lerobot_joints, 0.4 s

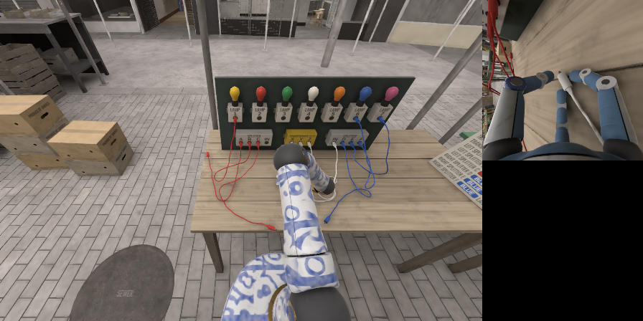R joints -6 69 -40 101 -61 -79 -144, 629 -57 19, 63 54 -56, -43 -36 -83, 30, tips 0 -24 146, 21 9 146, -21 10 146. Torso joints 569. Base. Head 0 46. Camera 21 151 774, 70 0 -72, 0 -100 0
{"j1.pos": -6.1, "j2.pos": 69.4, "j3.pos": -40.4, "j4.pos": 100.8, "j5.pos": -60.5, "j6.pos": -78.8, "j7.pos": -143.6, "grip.pos": 21, "thumb_x.pos": 0.0, "thumb_y.pos": -24.0, "thumb_z.pos": 146.4, "index_x.pos": 20.5, "index_y.pos": 9.3, "index_z.pos": 145.7, "middle_x.pos": -20.9, "middle_y.pos": 9.7, "middle_z.pos": 145.6, "t1.pos": 568.7, "forward.pos": 0.0, "left.pos": 0.0, "turn_left.pos": 0.0, "pan.pos": 0.0, "tilt.pos": 45.9}

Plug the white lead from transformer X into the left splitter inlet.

{"j1.pos": -6.2, "j2.pos": 69.1, "j3.pos": -40.5, "j4.pos": 101.1, "j5.pos": -60.7, "j6.pos": -78.8, "j7.pos": -143.6, "grip.pos": 28, "thumb_x.pos": 0.0, "thumb_y.pos": -25.2, "thumb_z.pos": 146.4, "index_x.pos": 23.9, "index_y.pos": 16.1, "index_z.pos": 147.2, "middle_x.pos": -24.1, "middle_y.pos": 15.5, "middle_z.pos": 147.2, "t1.pos": 568.5, "forward.pos": 0.2, "left.pos": 0.0, "turn_left.pos": 0.0, "pan.pos": -0.2, "tilt.pos": 45.9}
